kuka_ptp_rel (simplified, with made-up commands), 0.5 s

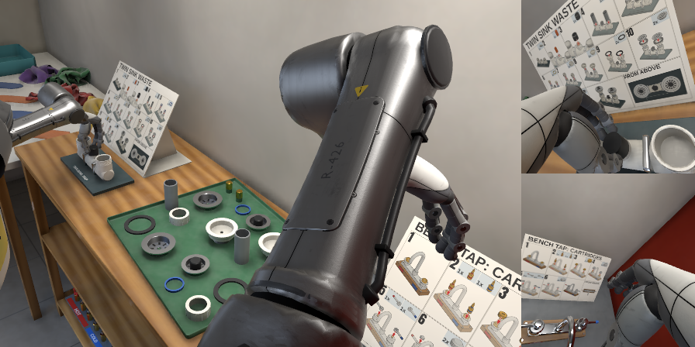R joints 88 54 -48 89 -111 95 -131, 668 -140 489, 0 0 -100, 100 0 0, 104, tips 9 -10 133, 25 112 135, 7 113 135, -11 113 131. L joints -38 42 50 94 42 -61 24, 109 873 98, 0 0 -100, -45 -89 0, 27, tips 14 -26 134, 26 -70 136, 6 -69 135, -11 -47 60. Torso joints 849. Base. Camera 432 -558 843, 14 85 -51, 99 -14 5

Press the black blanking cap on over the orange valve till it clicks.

R: PTP_REL {A1 -0.06, A2 0.10, A3 0.04, A4 0.06, A5 0.04, A6 -0.03, A7 -0.03}
L: PTP_REL {A1 -0.06, A2 -0.06, A3 0.04, A4 0.17, A5 -0.04, A6 -0.05, A7 0.06}
L: GRIP(43.0)
L: SET_thumb({thumb_x -0.7, thumb_y 6.4, thumb_z 0.0})
L: SET_index({index_x 0.0, index_y -9.4, index_z 0.1})
L: SET_middle({middle_x 0.0, middle_y -10.3, middle_z 0.1})
L: SET_ring({ring_x 0.0, ring_y 3.3, ring_z 7.6})
